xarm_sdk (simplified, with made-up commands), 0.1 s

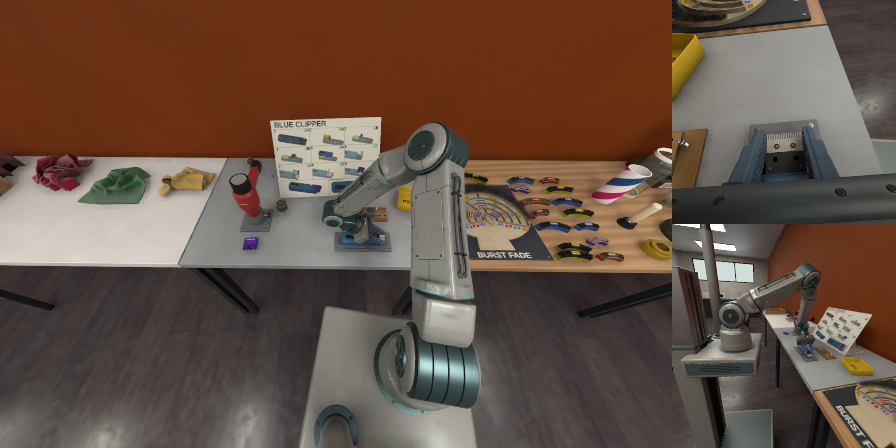R 463 68 35, 12 -78 -62, -99 -14 -1, 36. Base. Camera -4 162 729, 58 9 -81, 16 -99 0
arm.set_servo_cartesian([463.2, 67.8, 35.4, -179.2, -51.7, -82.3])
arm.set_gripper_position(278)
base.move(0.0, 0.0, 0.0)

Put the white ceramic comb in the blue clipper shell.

arm.set_servo_cartesian([463.2, 67.9, 35.3, -179.2, -51.7, -82.3])
arm.set_gripper_position(371)
base.move(0.2, 0.0, 0.0)
